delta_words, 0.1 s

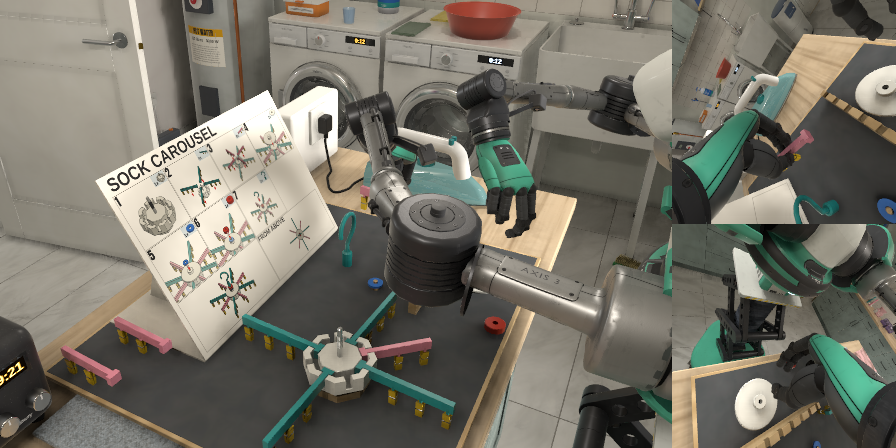R 284 518 857, 0 100 0, 33 0 -94, 25, tips 15 27 124, 23 67 125, 7 67 125, -10 41 66, -21 39 59. L 95 523 961, -17 98 13, -63 -1 -78, 3, tips 15 -36 124, 24 -54 125, 7 -54 125, -10 -42 56, -22 -41 51. Base. Camera 648, 0 52 86, 100 0 0

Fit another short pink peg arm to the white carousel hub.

R near 1 tipaway 0 open 1t500500500i500499500m501500500r500500499l500500499 L right 23 up 7 near 30 ccw 13 tipright 1 close 3t502479492i498511495m498512494r500500500l501501501 B500500500
